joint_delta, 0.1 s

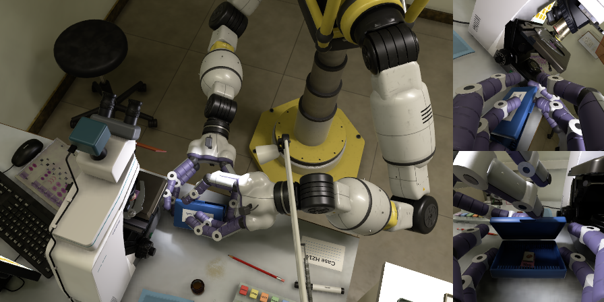R joints 49 -18 -74 73 -164 24 -64, 607 602 48, 35 92 -17, 94 -35 0, 163, tips 29 -94 235, 29 94 235, -29 80 237, -29 -81 237. L joints -14 39 42 132 68 -67 118, 618 628 132, 89 -23 -40, 3 -83 56, 31, tips 29 29 234, 29 -28 234, -29 -29 235, -29 29 235. Torso joints 487. Camera 618 1141 1274, -9 -51 -86, -98 18 -1

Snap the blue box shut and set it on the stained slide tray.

R501500499500502499500501t500500500i500500500m500486501r500514501 L504532481478553492440499t500500500i500500500m500501500r500500500
